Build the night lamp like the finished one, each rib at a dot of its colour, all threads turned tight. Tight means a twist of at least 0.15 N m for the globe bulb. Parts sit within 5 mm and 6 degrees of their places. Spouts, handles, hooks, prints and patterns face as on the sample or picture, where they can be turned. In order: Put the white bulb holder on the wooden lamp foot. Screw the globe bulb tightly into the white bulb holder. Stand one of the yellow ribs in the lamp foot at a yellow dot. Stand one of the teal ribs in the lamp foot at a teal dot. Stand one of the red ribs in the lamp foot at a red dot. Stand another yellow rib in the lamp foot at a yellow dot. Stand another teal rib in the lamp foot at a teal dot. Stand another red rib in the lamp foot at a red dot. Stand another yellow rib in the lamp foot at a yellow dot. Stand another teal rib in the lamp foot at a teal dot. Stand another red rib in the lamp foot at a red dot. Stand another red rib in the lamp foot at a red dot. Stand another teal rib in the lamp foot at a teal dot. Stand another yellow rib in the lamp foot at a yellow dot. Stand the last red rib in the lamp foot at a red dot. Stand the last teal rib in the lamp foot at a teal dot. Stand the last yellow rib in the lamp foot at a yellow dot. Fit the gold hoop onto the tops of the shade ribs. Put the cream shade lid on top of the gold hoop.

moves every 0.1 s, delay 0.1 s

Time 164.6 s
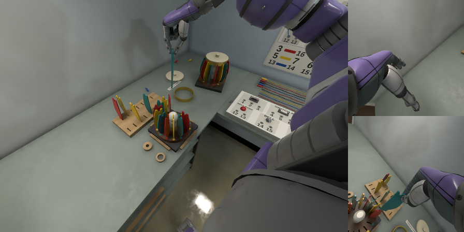C549 R503549368489599504405488528000t515540624i517553625m506545563r490543556e590525322 L387535263500600500565500424096t515512623i521394624m504394625r487393622e391528182 E459549

R503541502
R500544501
R499545500
R500540500
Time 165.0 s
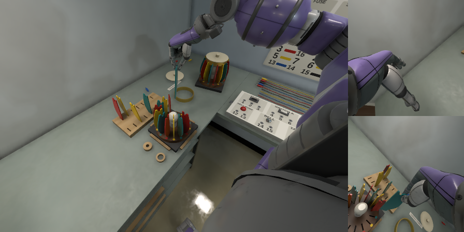C549 R505566369490599504406489533000t515540624i517553625m506546563r490544556e594528319 L387535263500600500565500424096t515512623i521394624m504394625r487393622e391528182 E459549

R500535500
R500523500
R500514500
R500507500
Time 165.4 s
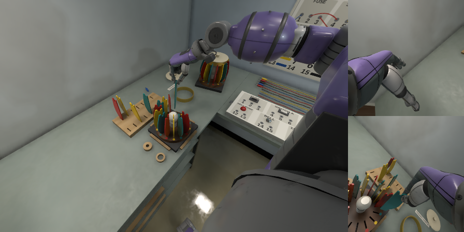C549 R505581369490599504406489533000t515540624i517553625m506546563r490544556e594529319 L387535263500600500565500424096t515512623i521394624m504394625r487393622e391528182 E459549

hold
hold
hold
hold
R500501498
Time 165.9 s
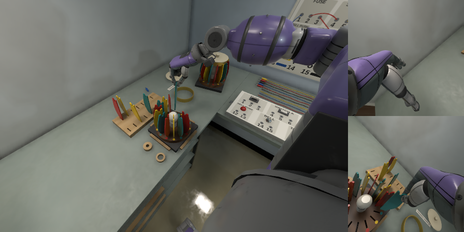C549 R505583369490599504406489533000t515540624i517553625m506546563r490544556e594529319 L387535263500600500565500424096t515512623i521394624m504394625r487393622e391528182 E459549

R500503496
R500506494
R501509492
R501510493
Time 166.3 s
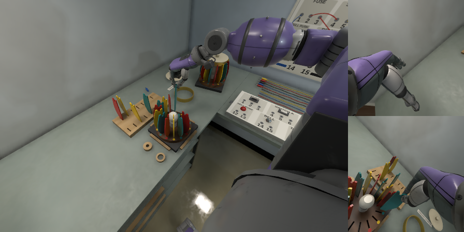C549 R505585367490599504406489533000t515540624i517553625m506546563r490544556e594529318 L387535263500600500565500424096t515512623i521394624m504394625r487393622e391528182 E459549

R500510497
R500511499500499500500
R500510500
R500510500
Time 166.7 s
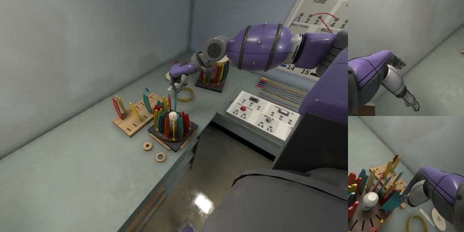C549 R505589365490599504406489532000t515540624i517553625m506546563r490544556e595530318 L387535263500600500565500424096t515512623i521394624m504394625r487393622e391528182 E459549

R500509500
R500507500
R500504500
hold
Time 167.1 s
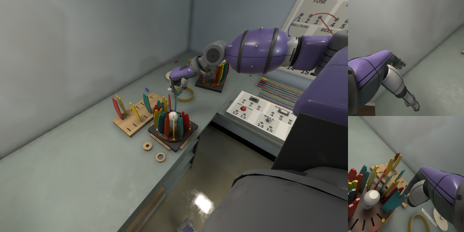C549 R505592365490599505406489532000t515540624i517553625m506546563r490544556e594530318 L387535263500600500565500424096t515512623i521394624m504394625r487393622e391528182 E459549

hold
R500503500
R500504500t505522490i504477489
R499507501
R499510501499500500500
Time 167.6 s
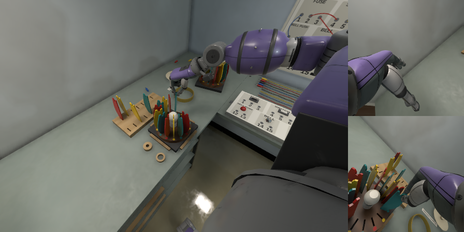C549 R505593365490599505406489532000t515541624i517553625m506546563r490544556e594530319 L387535263500600500565500424096t515512623i521394624m504394625r487393622e391528182 E459549

R499511501499500499500
R500512500499500499500
R500511500
R500508500
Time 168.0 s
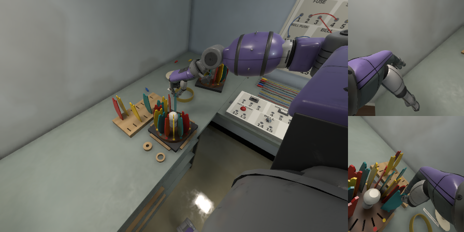C549 R505596366490599504406489532000t515541623i516553625m506546563r490544556e593531320 L387535263500600500565500424096t515512623i521394624m504394625r487393622e391528182 E459549

R500505500
R501504500499500499500
hold
hold
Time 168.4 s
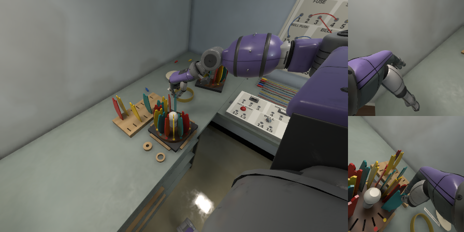C549 R505597366490599503406490532000t515541623i516553625m506546563r490544556e592532320 L387535263500600500565500424096t515512623i521394624m504394625r487393622e391528182 E459549

R500503500t504517493i503482492
R500502499t501506498i501494498
R500501499t500499500i499500500
R500499499t499499500i497501500
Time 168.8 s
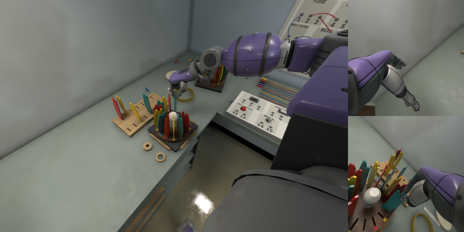C549 R505597366491600503406490532000t516540623i518554626m506546563r490544556e592531320 L387535263500600500565500424096t515512623i521394624m504394625r487393622e391528182 E459549

R500495500t500498500i499501500
R500488500t500498500i499502500
R498478500500499500500t500497499i499503499
R494471499500496500500i500502499
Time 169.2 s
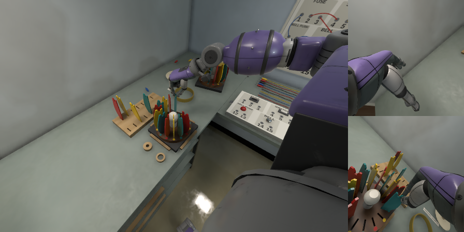C549 R505593366491600503406490532000t515538624i516556626m506546563r490544556e593531320 L387535263500600500565500424096t515512623i521394624m504394625r487393622e391528182 E459549

R484473497500490499500t500498501i500503500m500498503r500498504
R473481496500483498500m500499503r500497506
R462490495500476497500t500499501m500500505r500497507
R453496493500471496500t500499500m500500504r500499506
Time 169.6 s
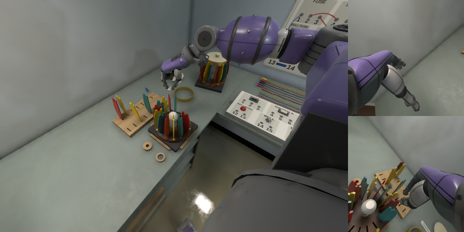C549 R496583364492600501401492513001t515535624i516559625m506544565r490541560e588531323 L387535263500600500565500424096t515512623i521394624m504394625r487393622e391528182 E459549

R448500491500468496500m500497505r500500504e443506529
R447500490501467496500m500498505e436504526
R446500490502467497500m500500505r500500501e430504521
R449501491502469497500r500500501e430503513
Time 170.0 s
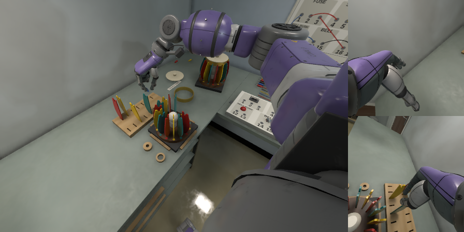C549 R474583360498600500406498465001t515534624i516560625m507542572r490540565e564534336 L387535263500600500565500424096t515512623i521394624m504394625r487393622e391528182 E459549

R455502492502472498500
R465507493502478498500
R478513496502486499500
R489519498501493499500
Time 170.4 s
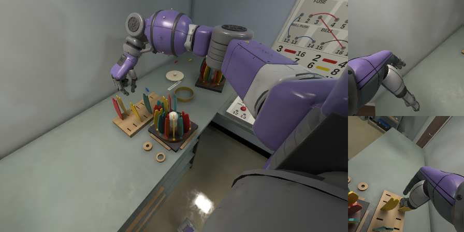C549 R456585357501600502426502433002t515534624i516560625m507543574r490540566e537535339 L387535263500600500565500424096t515512623i521394624m504394625r487393622e391528182 E459549

R496523500
R499526500501499500500
R500525500
R500521500t500502500i500497500
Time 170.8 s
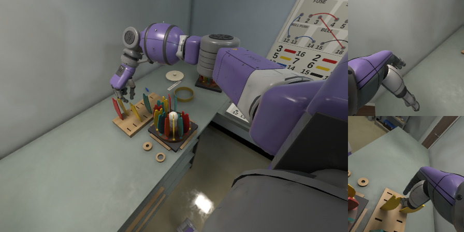C549 R454595357502600503429503429002t515534624i516560625m507543574r490540566e530540338 L387535263500600500565500424096t515512623i521394624m504394625r487393622e391528182 E459549

R500514500t500504500i500495500
R500509500
Rt500504500i500495500
Rt500504500i501495500
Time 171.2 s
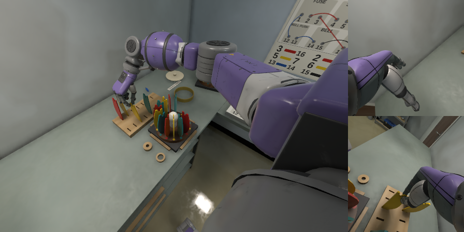C549 R454601357502600503429503430000t515537624i516555626m507543574r490540566e530543337 L387535263500600500565500424096t515512623i521394624m504394625r487393622e391528182 E459549

Rt501500500i500497500
Rt501508497i502491496m500500499r500500499
R500500500t502516493i503483492m500500497r500500497
R500495500t502523490i504479489
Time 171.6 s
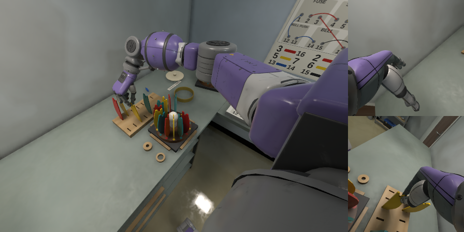C549 R454601357502600503429503430000t515538624i517553626m507544573r490540565e530543337 L387535263500600500565500424096t515512623i521394624m504394625r487393622e391528182 E459549

R499486499m500500497r500500497e502490502
R498472497m500500497r500500497
R498461496499501500500t503521491m500500497
R503452497499505500500m500500497r500500497
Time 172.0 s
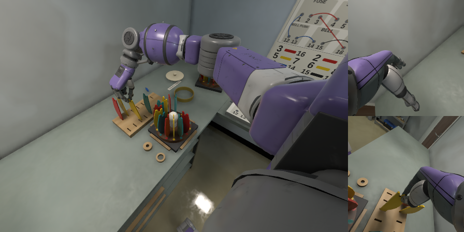C549 R454592356502600503429503430000t515540623i517552625m507544569r490541561e530539338 L387535263500600500565500424096t515512623i521394624m504394625r487393622e391528182 E459549

R511446498499511501500
R523443501499519502500m500500497r500501497e542474503
R535443504498527502500e555474499
R543444505498532502500m500500497r500501498e563478492
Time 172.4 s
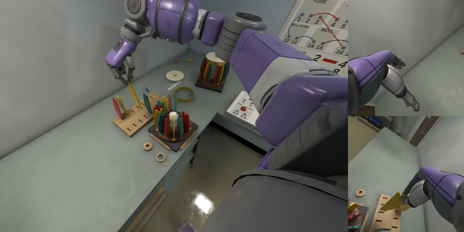C549 R461568356500600502415501447000t515540623i517552625m507544566r490541558e542530339 L387535263500600500565500424096t515512623i521394624m504394625r487393622e391528182 E459549

R548444506498536503500
R550451507498537503500m500501498r500501499
R551460508498537503500
R551475509499536503500
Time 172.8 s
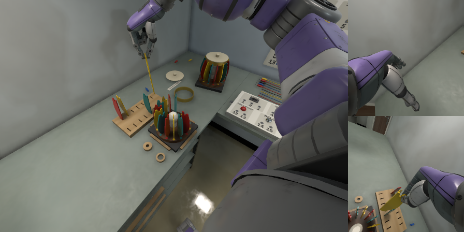C549 R482546359496600501400496498000t515540623i517552625m507544563r490542557e568522334 L387535263500600500565500424096t515512623i521394624m504394625r487393622e391528182 E459549

R552487510500536503500
R550501510500535503500
R546512509500532503500
R536525508501525502500
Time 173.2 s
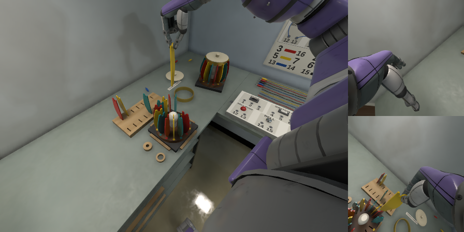C549 R504542363492600504414491550000t515540623i517552625m507545563r490543556e589523322 L387535263500600500565500424096t515512623i521394624m504394625r487393622e391528182 E459549

R525535506501517500500
R513541503500509500500t504521491r500501499
R505545501500504500500
R501546500
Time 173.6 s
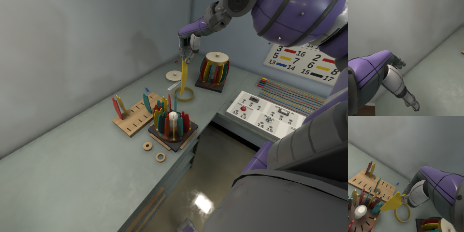C549 R513558365492599507427489567000t515540623i517552625m507545563r490543556e600527313 L387535263500600500565500424096t515512623i521394624m504394625r487393622e391528182 E459549

R500544500
R500541500
R500536500
R499525500
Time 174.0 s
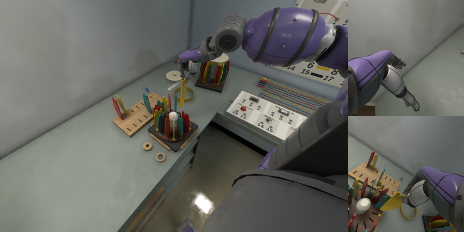C549 R513576365492599507427490568000t515540624i517552625m507545563r490543556e601528311 L387535263500600500565500424096t515512623i521394624m504394625r487393622e391528182 E459549

R500515500
R500506500
R500502500
hold
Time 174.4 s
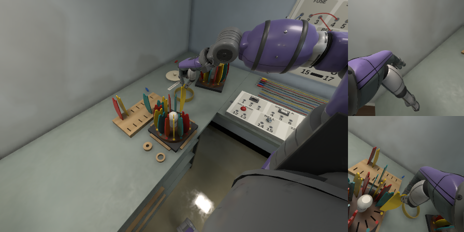C549 R513582365492599507427490568000t515540624i517552625m507545563r490543556e601528311 L387535263500600500565500424096t515512623i521394624m504394625r487393622e391528182 E459549

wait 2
R499502498
R498506496
R497510495t505521491
R496512495
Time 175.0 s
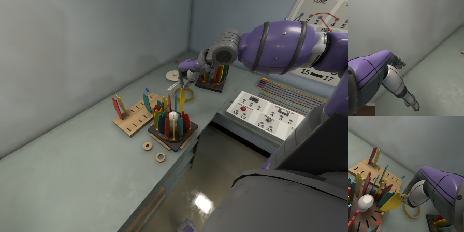C549 R513584364492599507427489568000t515540624i517552625m507545563r490543556e601528311 L387535263500600500565500424096t515512623i521394624m504394625r487393622e391528182 E459549

R497512497
R499512499
R500512500
R500511499
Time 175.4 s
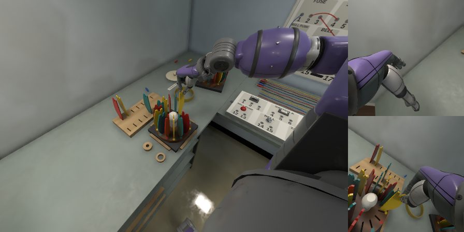C549 R512589363492599507427490568000t516540624i517552625m507545563r490543556e600529312 L387535263500600500565500424096t515512623i521394624m504394625r487393622e391528182 E459549

R500509500
R501506500
hold
hold
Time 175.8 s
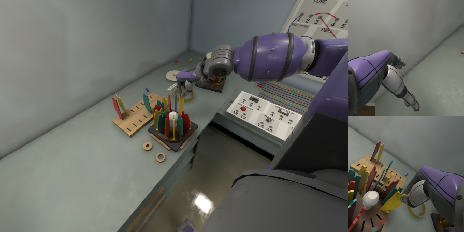C549 R512592363492599507427489568000t516540623i517552625m507545563r490543556e600529313 L387535263500600500565500424096t515512623i521394624m504394625r487393622e391528182 E459549

R500502500
hold
hold
R500502500t505522490i504478489
R500504500
